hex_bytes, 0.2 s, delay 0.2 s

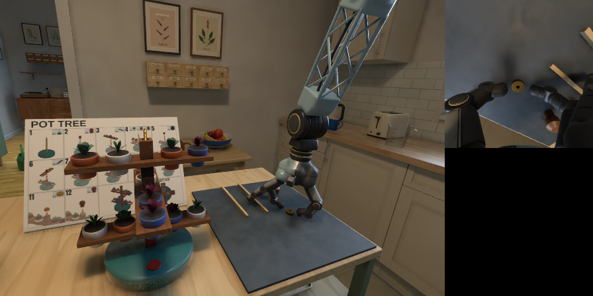R 231 382 610, -3 100 1, -84 -3 54, 39, tips 0 -32 158, 30 125 156, 0 30 160, -30 123 159. Camera 399, 2 29 96, 100 -5 0

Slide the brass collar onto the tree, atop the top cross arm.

800802807800800800C298008197FE8008008008007E87FE800800800
